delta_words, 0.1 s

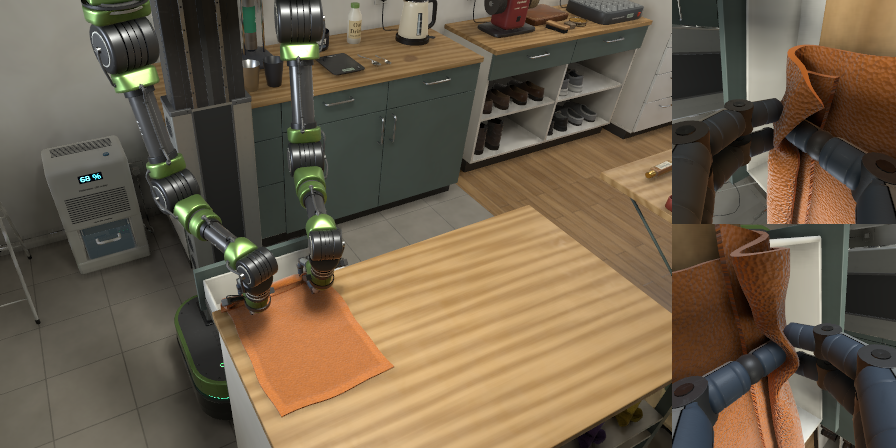R -216 1073 1043, -34 66 67, -30 -75 59, 0, tips 0 -7 141, 12 8 144, -12 10 145. L -59 1073 1125, -34 67 67, 30 75 -59, 1, tips 0 8 141, 12 -9 144, -12 -10 145. Base. Camera 1901, 1 62 78, 100 -2 0

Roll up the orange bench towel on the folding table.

R right 1 near 3 tipaway 6 tipleft 3t500522487i500482491m500480490 L right 2 near 3 tipaway 6 tipleft 3 close 1t500477487i500518491m500520490 B500500500
